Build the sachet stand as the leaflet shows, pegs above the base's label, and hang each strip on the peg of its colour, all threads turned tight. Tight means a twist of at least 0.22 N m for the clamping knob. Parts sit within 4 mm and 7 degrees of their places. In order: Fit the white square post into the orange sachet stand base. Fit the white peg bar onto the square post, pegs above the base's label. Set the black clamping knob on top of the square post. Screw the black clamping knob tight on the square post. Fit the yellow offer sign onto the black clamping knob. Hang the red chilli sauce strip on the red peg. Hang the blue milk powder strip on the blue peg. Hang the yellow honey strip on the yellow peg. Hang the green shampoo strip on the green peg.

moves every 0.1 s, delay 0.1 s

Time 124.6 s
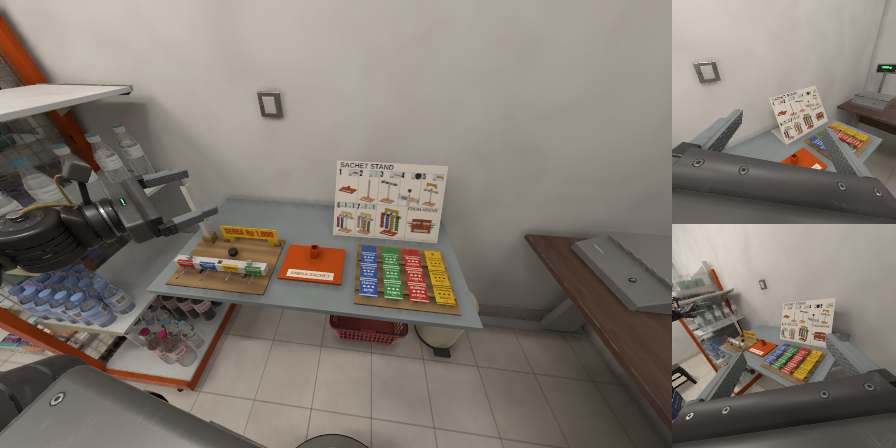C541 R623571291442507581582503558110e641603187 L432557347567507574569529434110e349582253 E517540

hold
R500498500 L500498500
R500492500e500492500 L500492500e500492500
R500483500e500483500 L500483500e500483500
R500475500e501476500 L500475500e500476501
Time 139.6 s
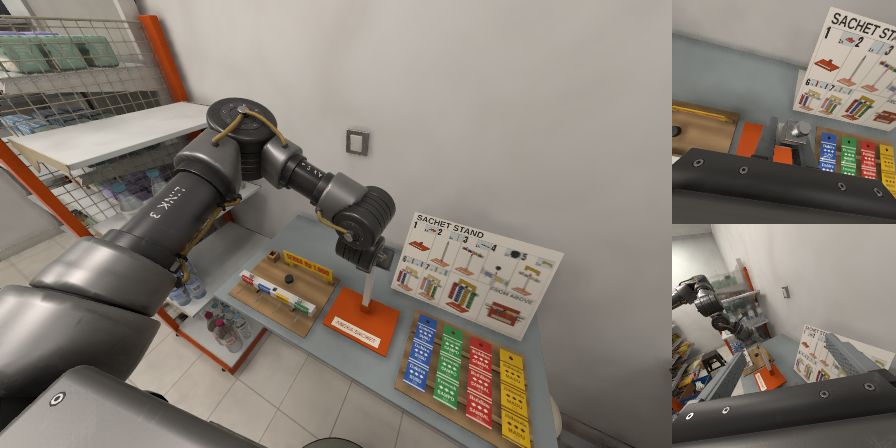C541 R623571291442507581582503558110e640602187 L527616353529578556589500454020e462531341 E517540

hold
hold
L500498499500499500500
L499495499
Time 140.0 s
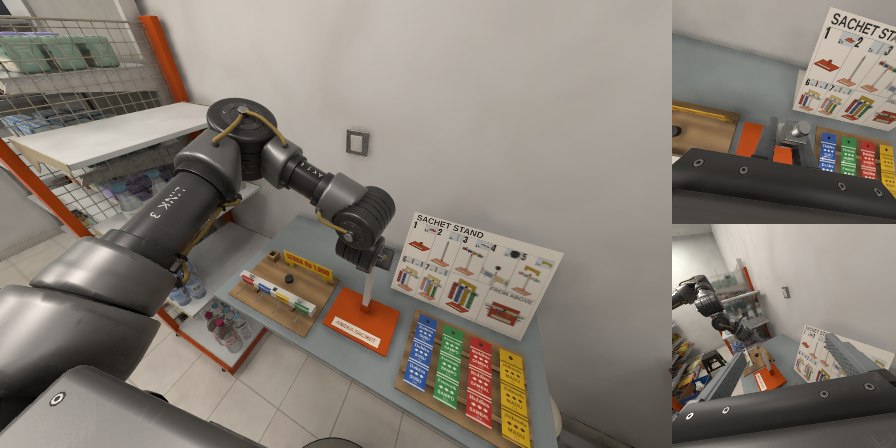C541 R623571291442507581582503558110e641603187 L527616354529578556589500454020e462531341 E517540

L499493499500499500500
L499493499e501489497
L500496499e504490496
L500501499
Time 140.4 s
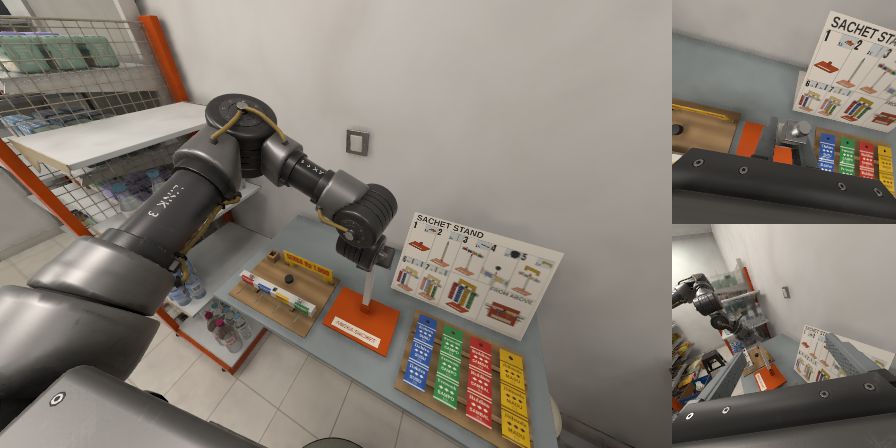C541 R623571291442507581582503558110e641603187 L527614353528578556590500455020e463529340 E517540

L500505500
L499506500
L499505500
L499505499
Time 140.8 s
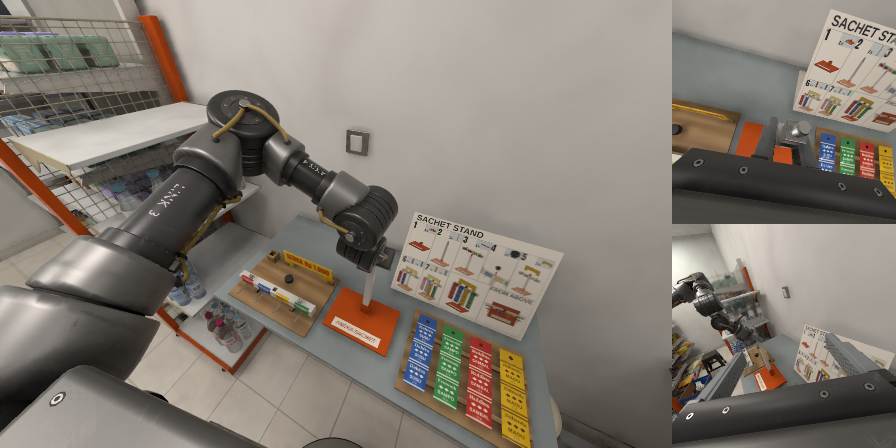C541 R623571291442507581582503558110e640602187 L527616353528578556590500455020e463529340 E517540

L500505499
L500508500
L500499501
hold
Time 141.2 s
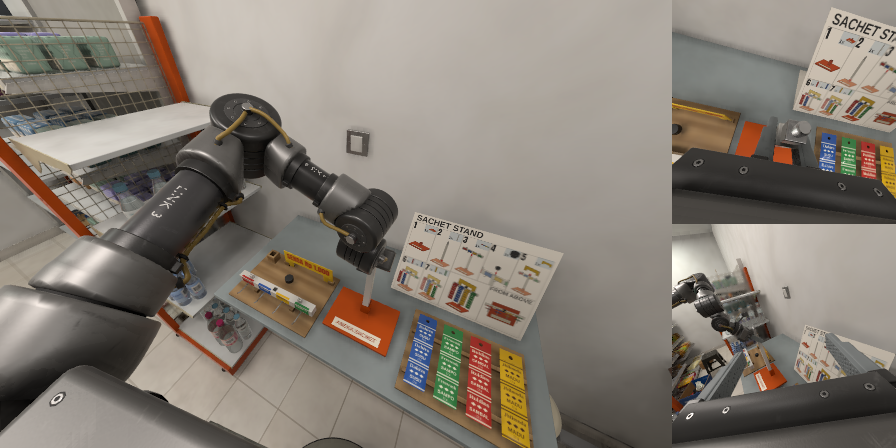C541 R623571291442507581582502558110e641603188 L527616354528577557590500455020e464530341 E517540

hold
hold
hold
hold
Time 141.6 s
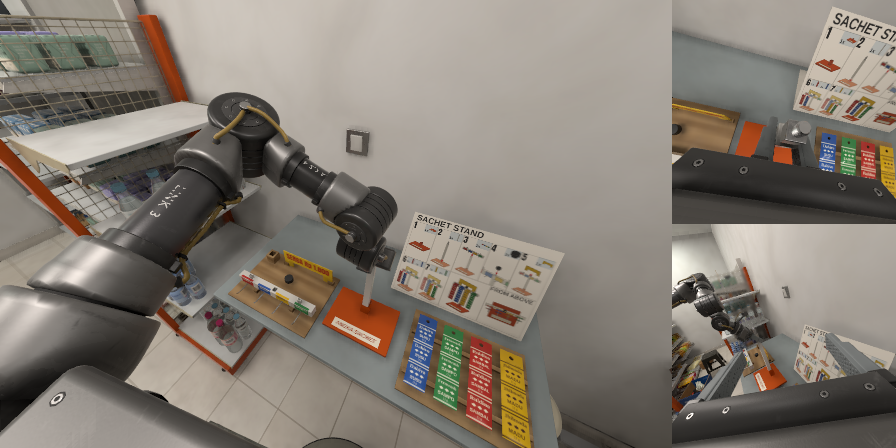C541 R623571291442507581582503558110e641602187 L527616353528578556590500455020e463529340 E517540

L500498499
L500496500
L500494499500499500500
L499493499
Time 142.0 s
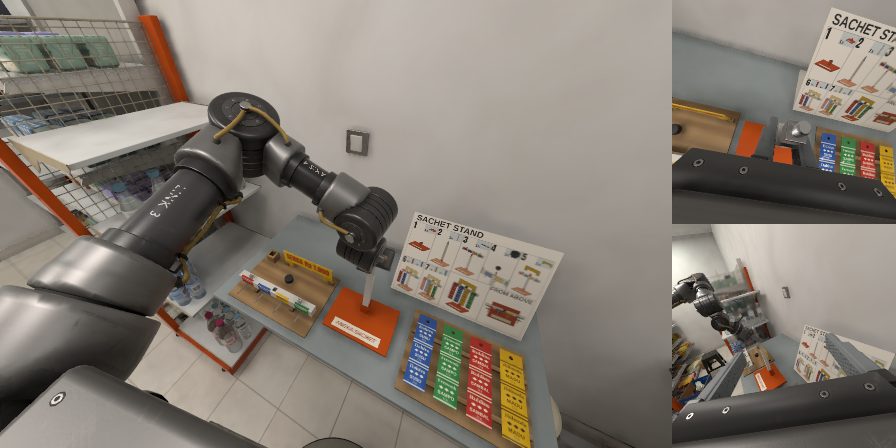C541 R623571291442507581582503558110e640602187 L527616353528578556590500455020e463529340 E517540

L500494498
L500498500
L500503500
L499506500
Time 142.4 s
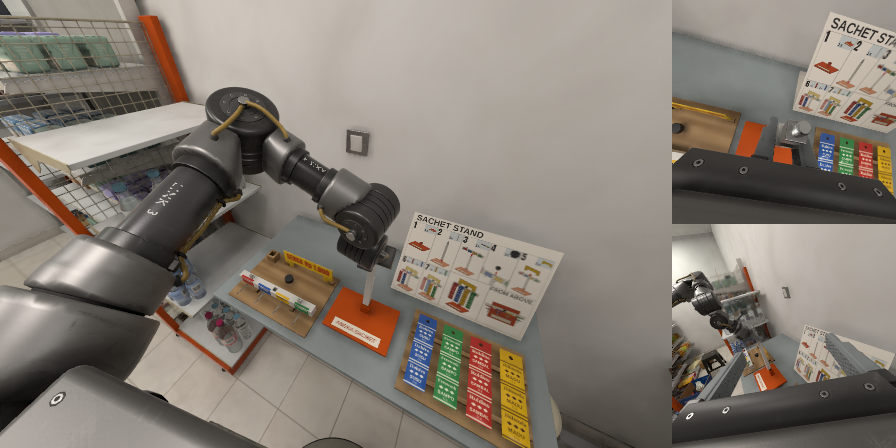C541 R623571291442507581582503558110e641602187 L527614353527578557590500456020e464527340 E517540

L499506500
L500506499
L500505499
L500499499
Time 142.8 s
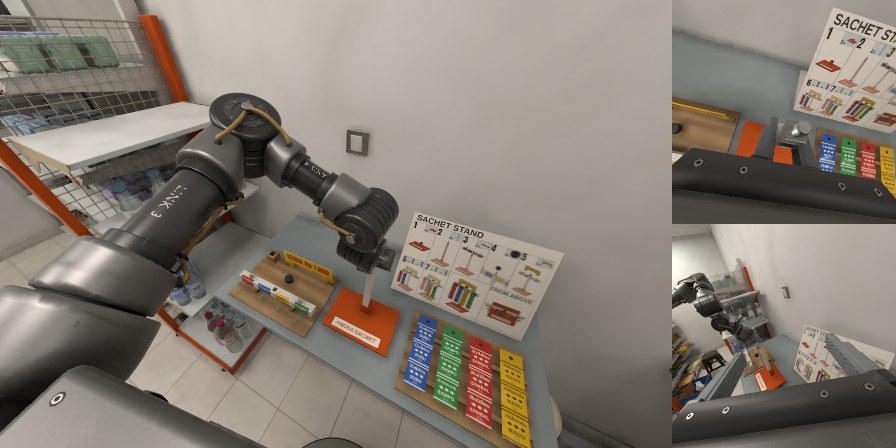C541 R623571291442507581582503558110e641603187 L527616353527578557590500456020e464529340 E517540

hold
hold
hold
hold
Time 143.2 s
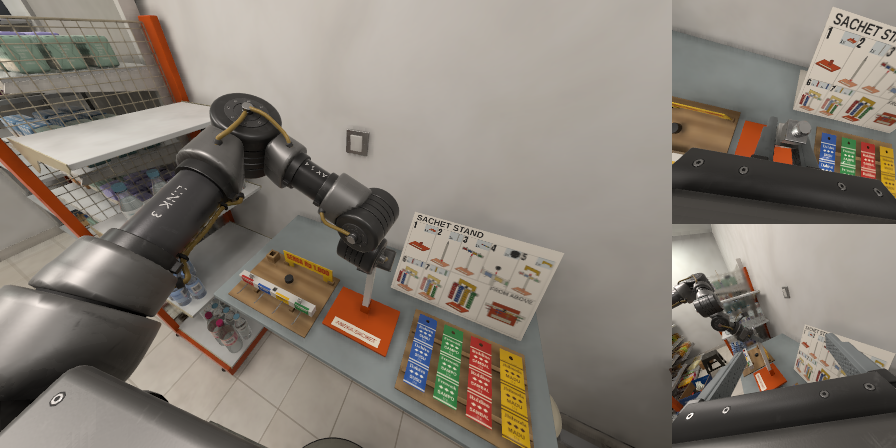C541 R623571291442507581582503558110e640603187 L527616353527578556590500456020e464529340 E517540

hold
hold
L500497500
L499495500
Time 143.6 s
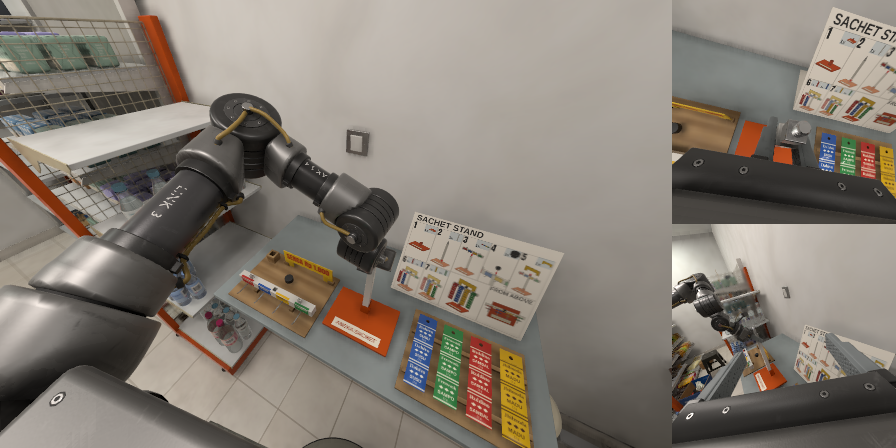C541 R623571291442507581582503558110e640603187 L527616353527578557590500456020e464529340 E517540

L499493500
L499493500499500499500
hold
L500500500
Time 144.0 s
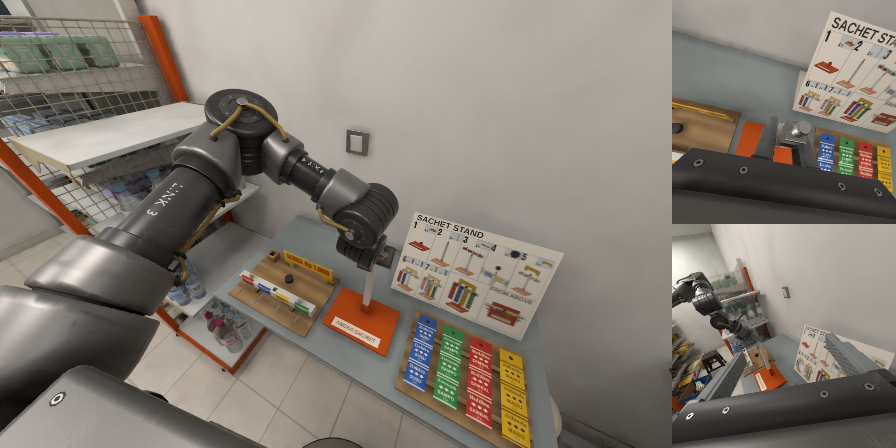C541 R623571291442507581582503558110e640603187 L527614353528578556590499456020e463528340 E517540

L500504500
L500506500
L500506500
L500506499
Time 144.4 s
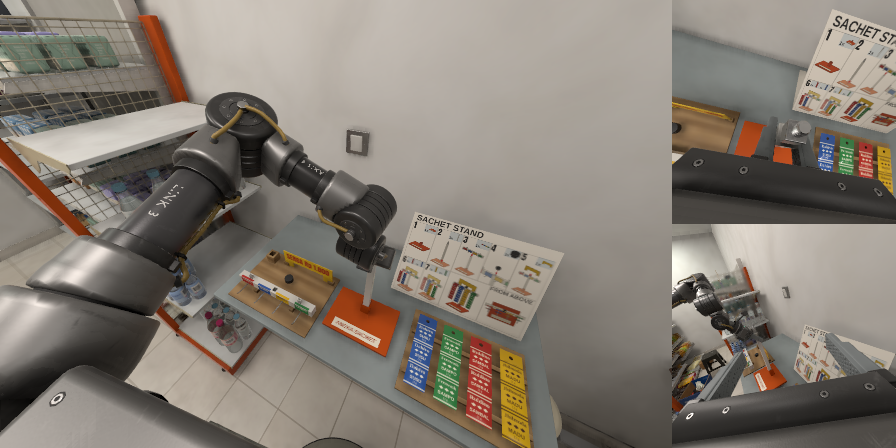C541 R623571291442507581582503558110e640602187 L527616353528578556590499456020e463529340 E517540

L500505499
L499507499
L500499501
hold
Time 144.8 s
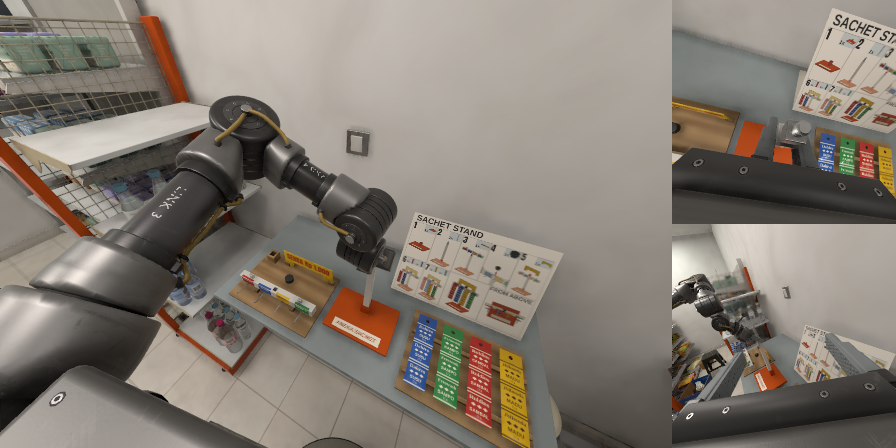C541 R623571291442507581582502558110e641603188 L527616354528577557590499456020e464530341 E517540

hold
hold
hold
hold
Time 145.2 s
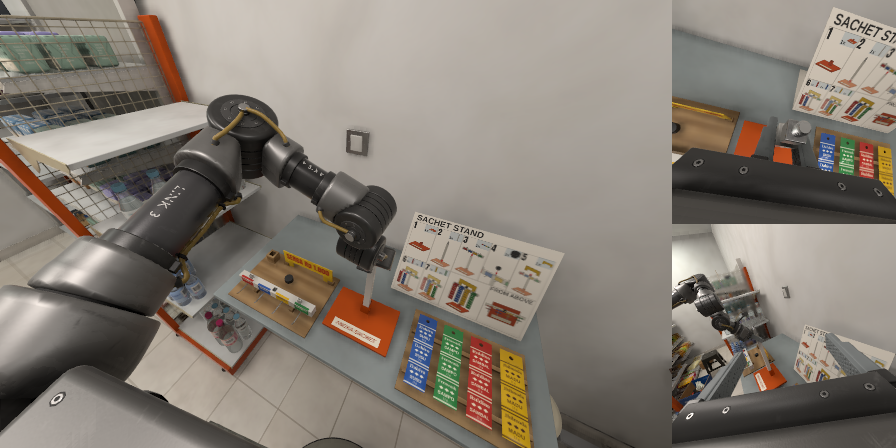C541 R623571291442507581582503558110e641602187 L527616353528578556590499456020e463530341 E517540

L500498499501501500500
L500496500502501500500
L499494500503501500500
L499494500
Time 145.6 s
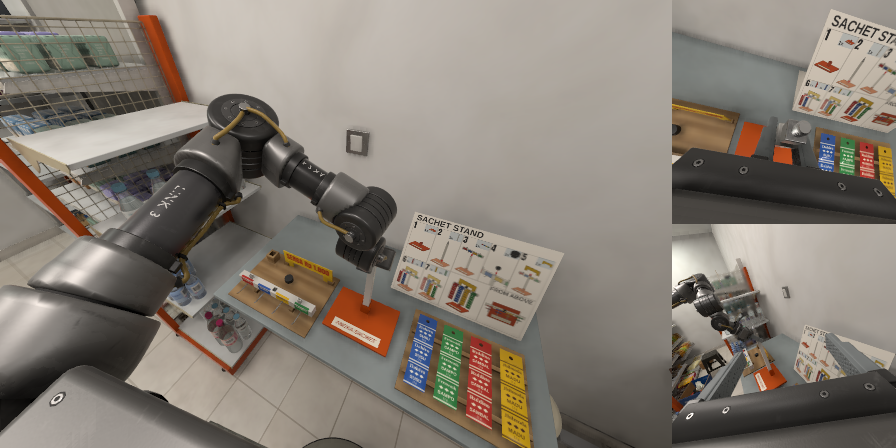C541 R623571291442507581582503558110e640602187 L527615353529577557589500455020e463529340 E517540

hold
hold
L500500500
hold
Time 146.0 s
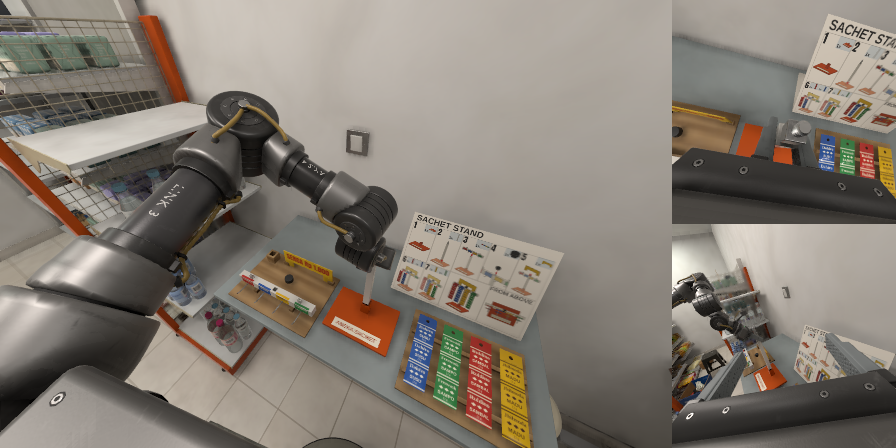C541 R623571291442507581582503558110e641602187 L527614353529576558589500455020e463529340 E517540

hold
L500500499500501500500
L500501500500502500500
L500503500
L499505500
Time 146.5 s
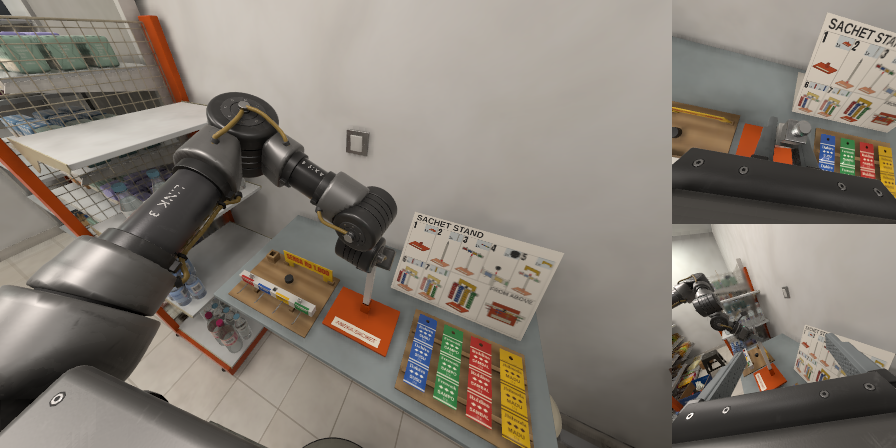C541 R623571291442507581582503558110e640603187 L527615353529576557589501454020e463529341 E517540

L500506500
L500505500
L500505500
L499505499
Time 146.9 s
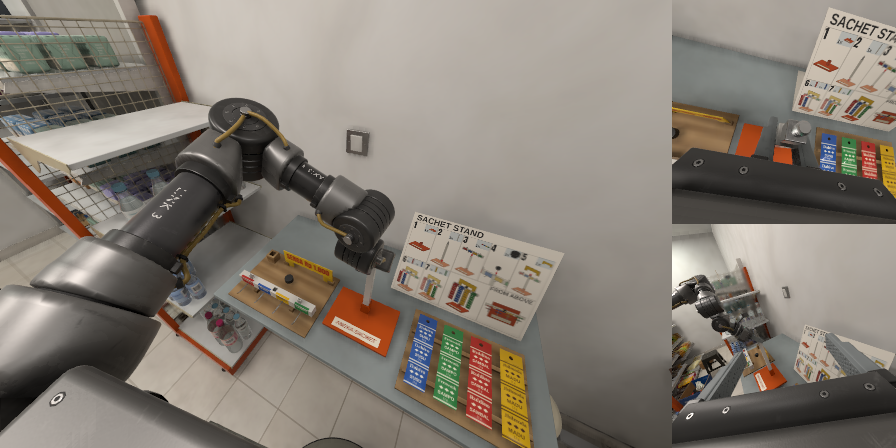C541 R623571291442507581582503558110e641602187 L527617354530577557589500454020e463531341 E517540

L499506499
L499506500
L500506500
L500505500
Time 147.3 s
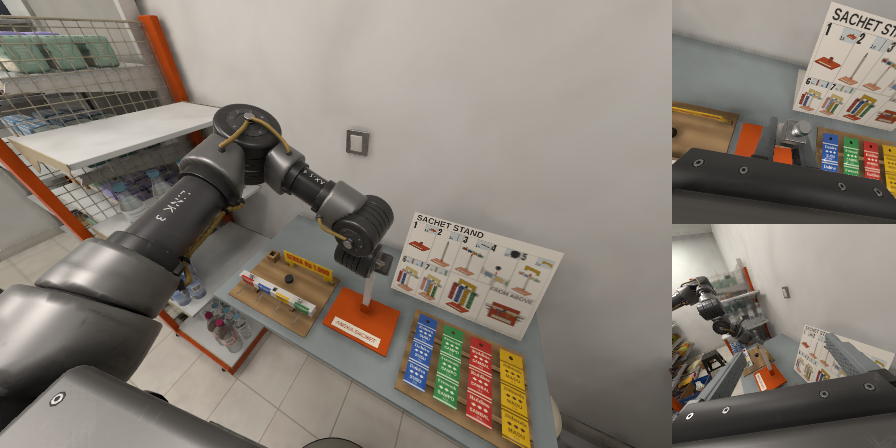C541 R623571291442507581582503558110e641602187 L527620353530576557589500454020e463533341 E517540

L500505499
L499505500
L499505500
L499505500
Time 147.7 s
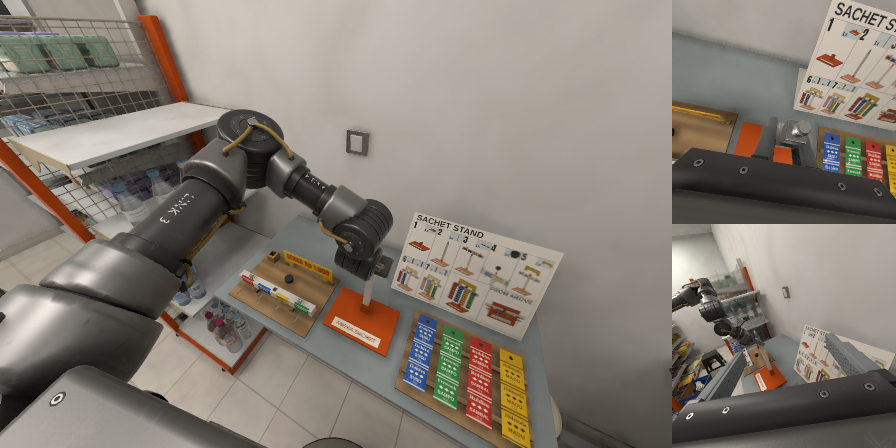C541 R623571291442507581582503558110e640603187 L527622353530576557589500453020e463535342 E517540

L500505500
L500506500
L500506500
L499506499
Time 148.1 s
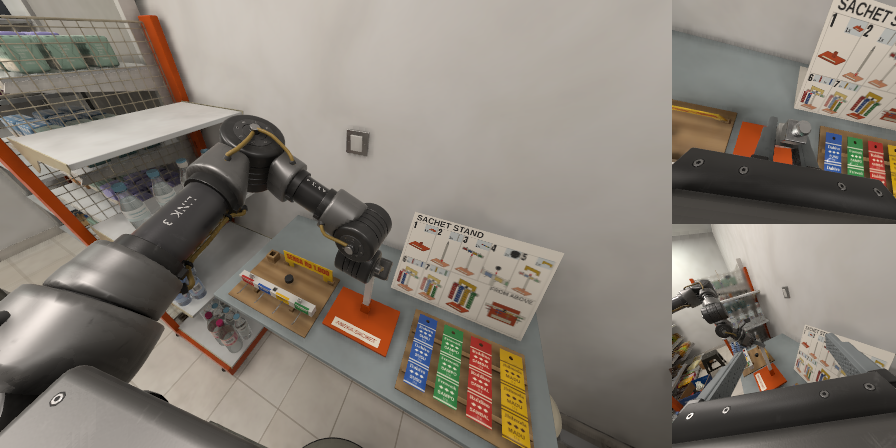C541 R623571291442507581582503558110e641603187 L527625354530577557589500454020e464538342 E517540

L499505500
L499505500
L500505500
L500504499
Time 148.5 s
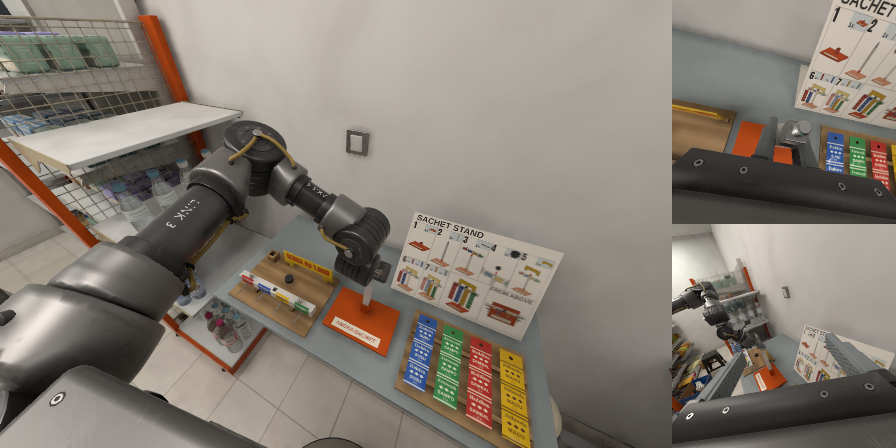C541 R623571291442507581582503558110e640602187 L527627354530577557589500454020e463540342 E517540

hold
hold
hold
L500500501500500500500
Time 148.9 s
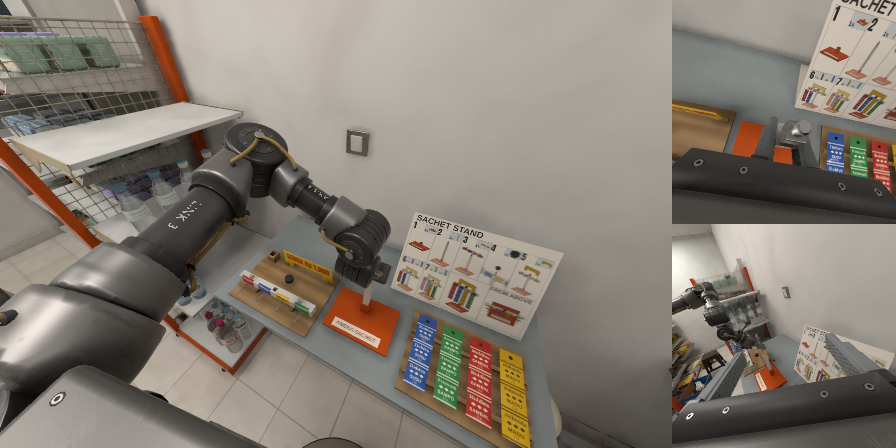C541 R623571291442507581582503558110e641603188 L527628354530576558589500454020e464540343 E517540

hold
hold
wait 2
L500499500
hold
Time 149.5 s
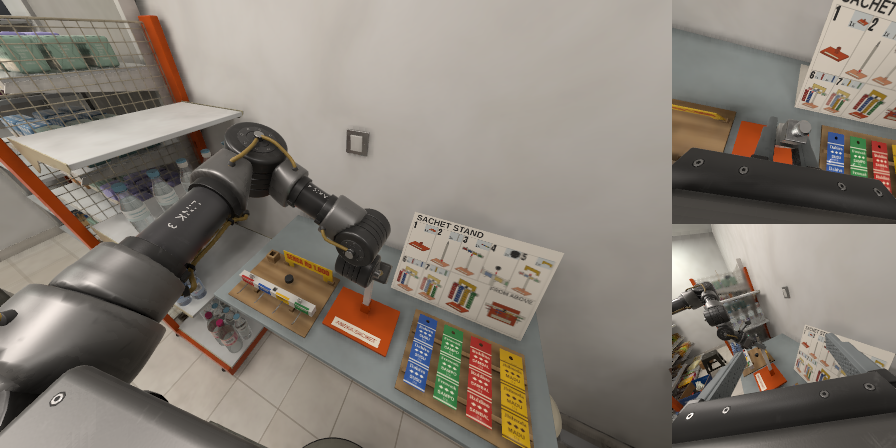C541 R623571291442507581582503558110e641603187 L527628354530576557589500454020e464540343 E517540

hold
hold
L500500500500500500528
hold
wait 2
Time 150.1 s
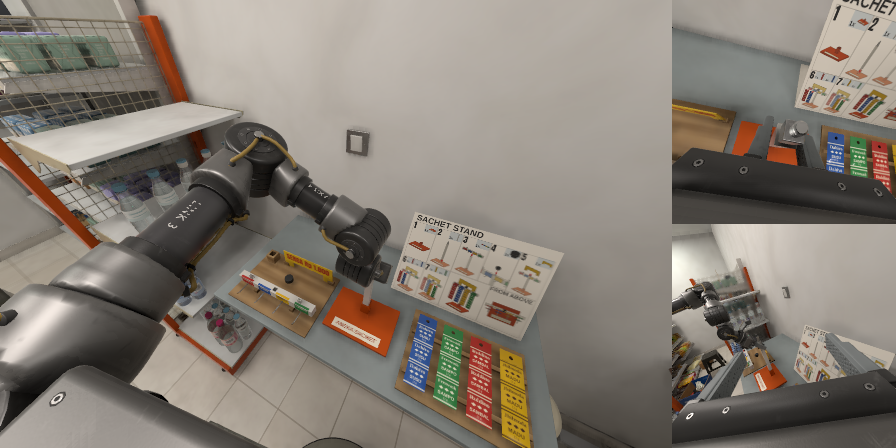C541 R623571291442507581582503558110e641602187 L527628354530577557589500454037e464540343 E517540

hold
hold
L499499498
L496494494
L493487489
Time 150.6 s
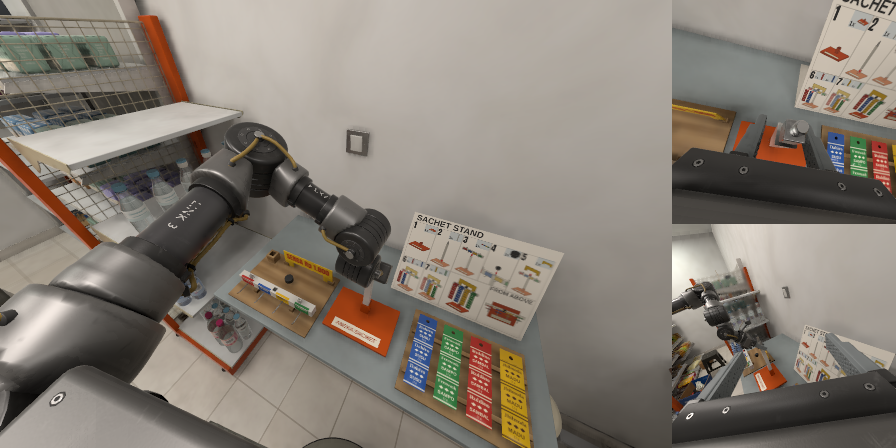C541 R623571291442507581582503558110e641603187 L527628353530576557589500454048e464540342 E517540

L491480483500502500500e502475495
L488478480499504500500e497471495
L483483479495509501500
L478491480492514501500
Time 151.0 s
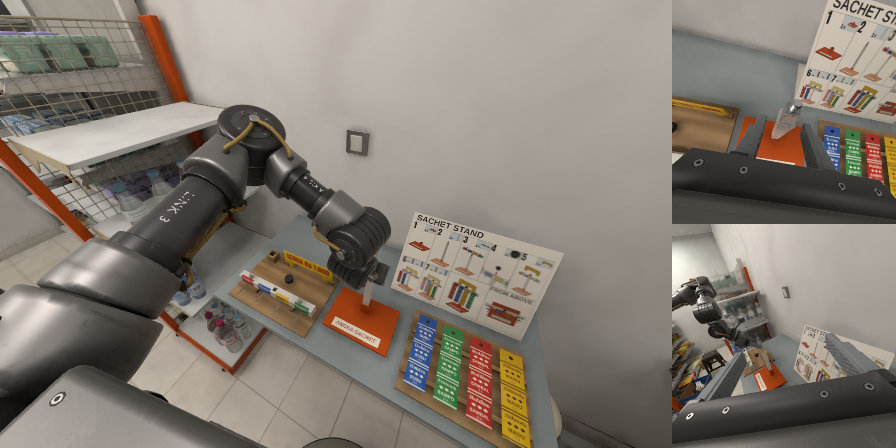C541 R623571291442507581582503558110e640603187 L524621348531577556587500451048e464532341 E517540

L474498483489517501500
L473502486489518501517
L474505490489518500500
L475506492490518499500
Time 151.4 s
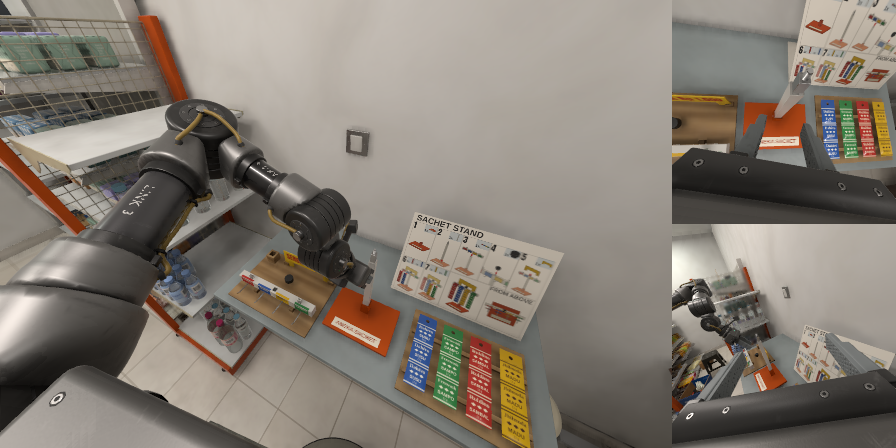C541 R623571291442507581582503558110e641603187 L515619340540583539575494435048e442532344 E517540

L475507497490519499500
L475508503492520499500
L475509510494520499500
L475510516497520499500
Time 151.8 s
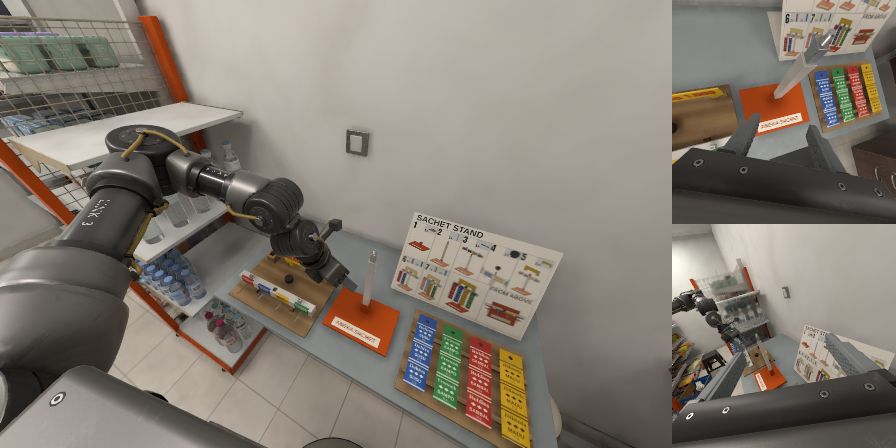C541 R623571291442507581582503558110e640603187 L505622339548586516556485419065e415542343 E517540

L473512521499520498500e464511487
L470514524501521498500
L466517526503520497500
L462520526504520497500
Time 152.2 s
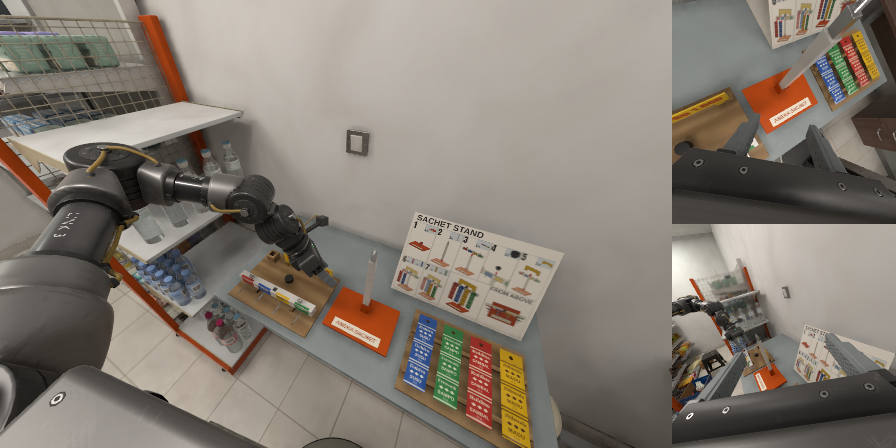C541 R623571291442507581582503558110e641602187 L494626346552586500531482407065e400547337 E517540

L457523524504519496500
L454525522505519496500
L453527519505518496500
L452528517504518496500e490507493
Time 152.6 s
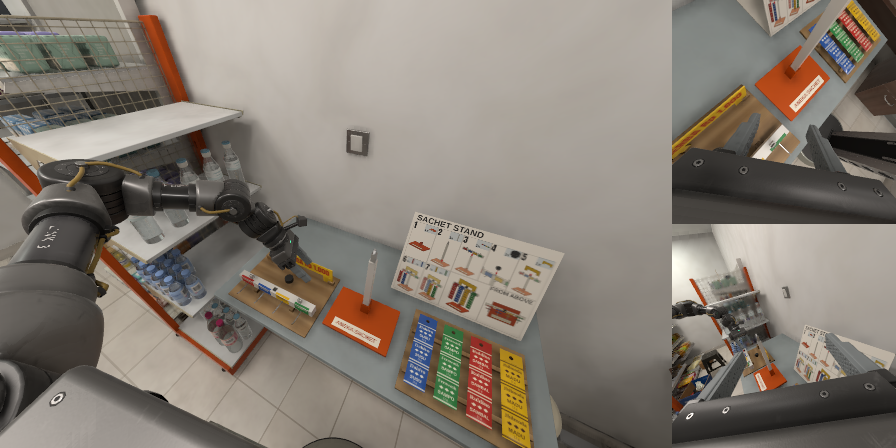C541 R623571291442507581582503558110e641602187 L477635356555583491504486401065e390552332 E517540

L451528516504518496500
L451529515504517496500
L453530512504516496500
L455529511504516496500
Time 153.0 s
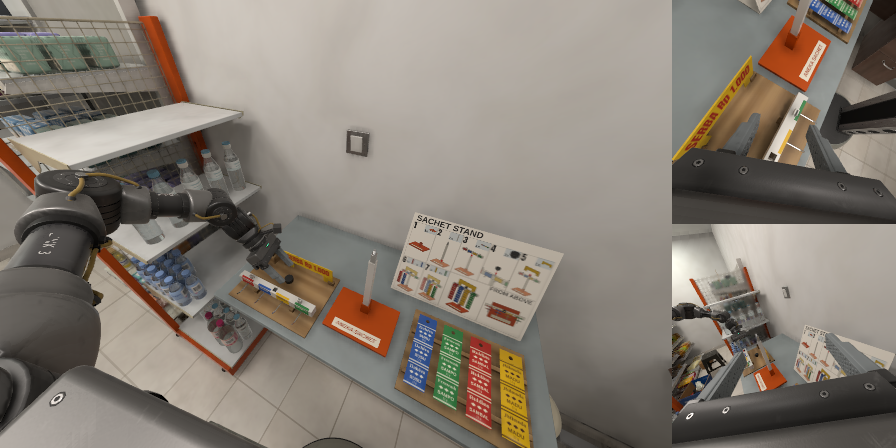C541 R623571291442507581582503558110e640603187 L458647362556581481479492403065e387556330 E517540

L463527508504515497500
L473524505503513498500
L485519501502509499500
L494512500501506499500
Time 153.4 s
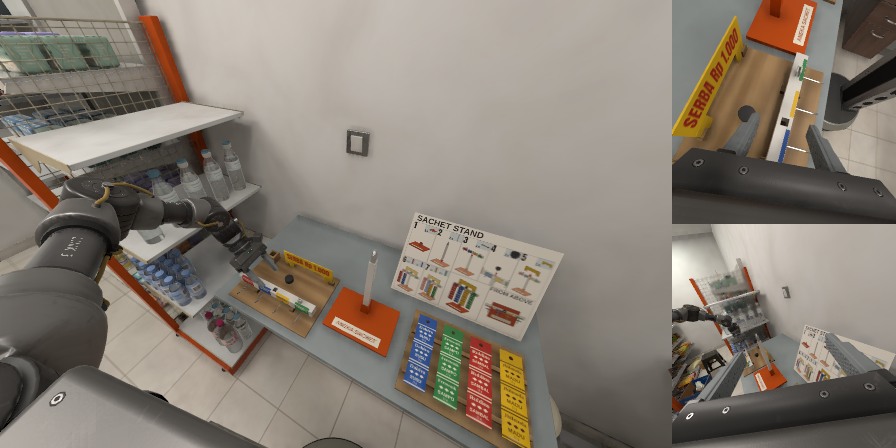C541 R623571291442507581582503558110e641603187 L442658366556579473459498409065e391561332 E517540

L498506499501503500500
hold
hold
hold
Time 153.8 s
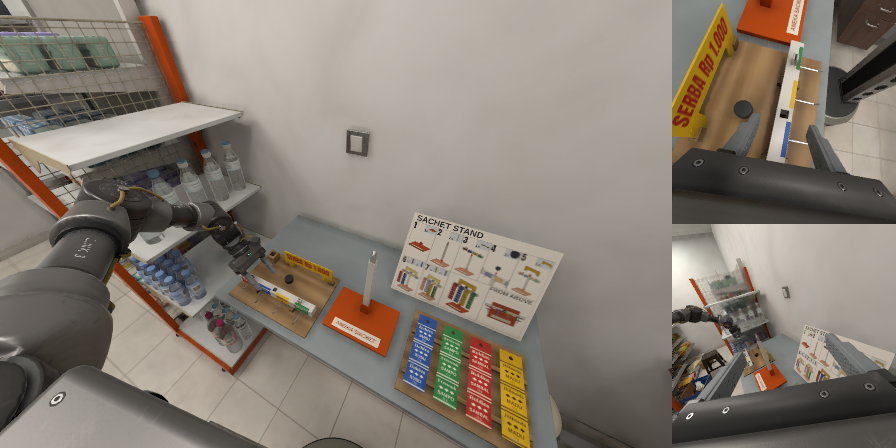C541 R623571291442507581582503558110e640603187 L441661366555579471454500411065e393562333 E517540

L501501500
L505507497
L510513494
L514519492
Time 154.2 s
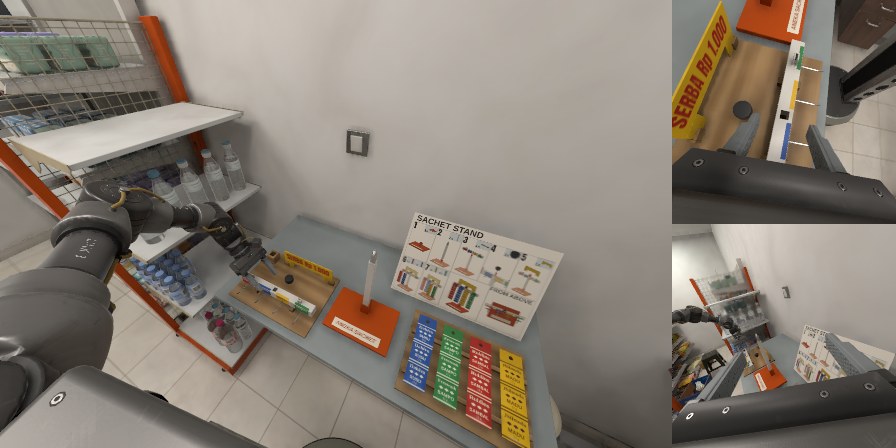C541 R623571291442507581582503558110e640603187 L442663365554579472454500411065e393563334 E517540

L516522492
L515521492
L512516494500500500460
L509512495500500500460
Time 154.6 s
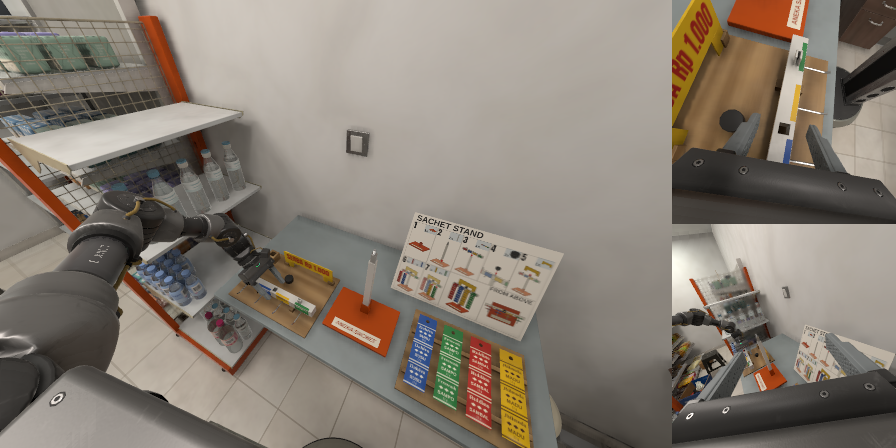C541 R623571291442507581582503558110e640603187 L448671362554579471454500411065e396569334 E517540

L506510496500500500460
L504506498500500500460
L502502499500500500460
L500500500500500500468
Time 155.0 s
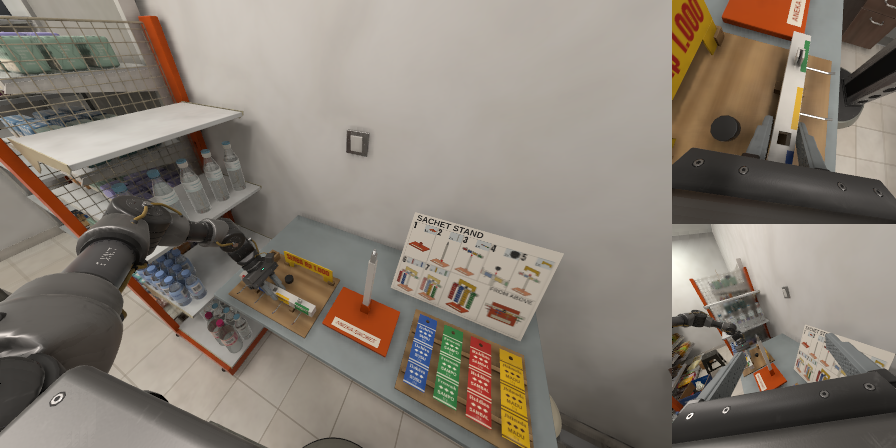C541 R623571291442507581582503558110e640603187 L450674361554579471454499411028e398572335 E517540

hold
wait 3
L500491500
L501480500
L509465499499501500500
